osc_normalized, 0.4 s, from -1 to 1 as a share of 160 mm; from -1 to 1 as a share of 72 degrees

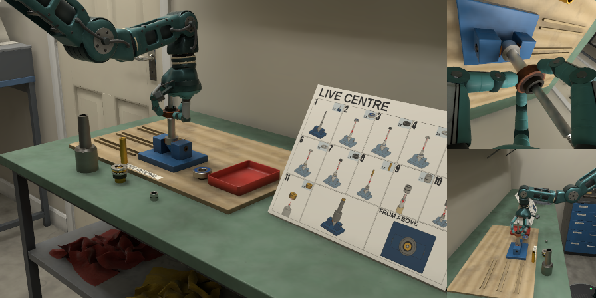R 626 19 145, 22 48 -85, 36 77 53, 37, tips 0 -14 136, 29 17 153, -29 17 153. Camera -484 -966 552, 76 56 -32, 59 -80 -1

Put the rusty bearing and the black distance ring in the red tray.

[0.031, -0.008, 0.429, -0.004, -0.002, 0.224, 0.70, 0.000, 0.000, 0.000, 0.000, 0.000, 0.000, 0.000, 0.000, 0.000]
